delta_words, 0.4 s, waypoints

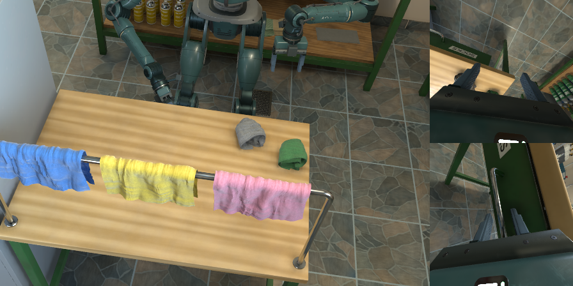R -44 1512 1289, 49 47 -73, -6 -82 -57, 40. L 349 1259 1335, 1 99 -17, 100 0 6, 88. Base. Camera 2210, 6 79 61, 100 -7 0

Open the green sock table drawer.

R right 2 down 2 near 2 tipaway 0 L right 0 B500500500
